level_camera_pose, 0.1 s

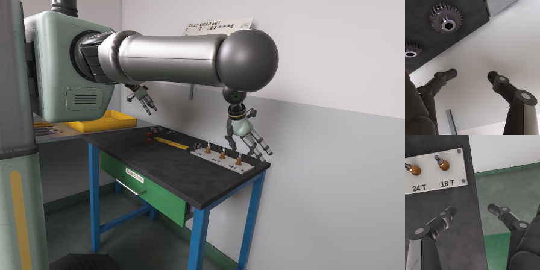R 174 236 742, 30 90 32, 72 1 -70, 50, tips 0 -35 145, 23 102 129, 0 33 147, -23 103 129. L -313 188 1370, 55 65 53, -34 -41 85, 50, tips 0 34 145, 23 -102 129, 0 -33 147, -23 -102 130. Base. Camera 1153, 3 25 97, 99 -11 0
R543559435530590532572501430050t500500500i500500500m500500500r500500500 L422547593555565553466459585050t500500500i500500500m500500500r500500500 B500500500

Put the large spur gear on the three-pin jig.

R544559434530590531571501429050i500501500 L422547593554565553463461585050i500499500m500501500
